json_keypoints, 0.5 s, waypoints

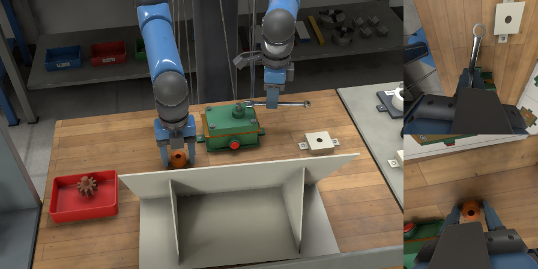R 588 -123 15, 0 0 -100, 11 -99 0, 56. L 469 124 87, -1 0 -100, 99 -14 -1, 14. Base. Camera 1353 -45 839, -72 -1 -70, 2 100 -4
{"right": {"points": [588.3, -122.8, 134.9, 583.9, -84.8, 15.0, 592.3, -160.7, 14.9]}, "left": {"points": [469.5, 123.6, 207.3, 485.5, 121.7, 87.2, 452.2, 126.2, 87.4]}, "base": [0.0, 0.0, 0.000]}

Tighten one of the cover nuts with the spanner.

{"right": {"points": [589.2, -123.0, 134.7, 584.7, -84.9, 14.8, 593.0, -160.8, 14.7]}, "left": {"points": [493.3, 116.4, 208.0, 502.3, 111.7, 88.0, 484.8, 121.9, 88.0]}, "base": [0.0, -0.1, 0.000]}
